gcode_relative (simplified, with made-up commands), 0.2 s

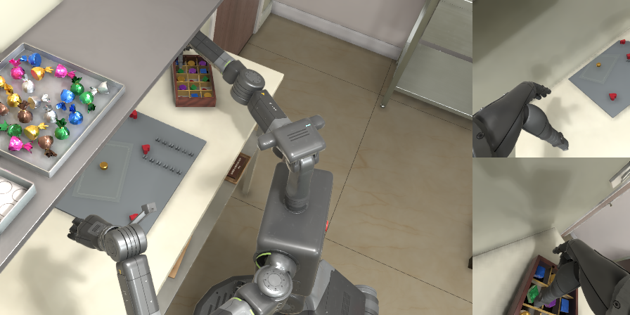R 574 -716 71, 0 0 -100, 30 -95 0, 69, tips 15 -12 123, 15 103 125, 7 43 74, -10 40 66, -22 39 59. L 495 238 267, 6 -17 -98, -94 33 -11, 96, tips 15 12 123, 21 -106 124, 4 -106 125, -13 -107 122, -28 -104 102. Base. Camera 157 868 1495, 5 -63 -77, -96 -24 13

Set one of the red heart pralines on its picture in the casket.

T1 G91 G1 X0.3 Y1.5 Z1.1 A0.0 B0.0 C0.2 S69.9
T1 M100 (thumb) 0.0 2.7 0.5
T1 M100 (index) 0.2 -4.3 1.0
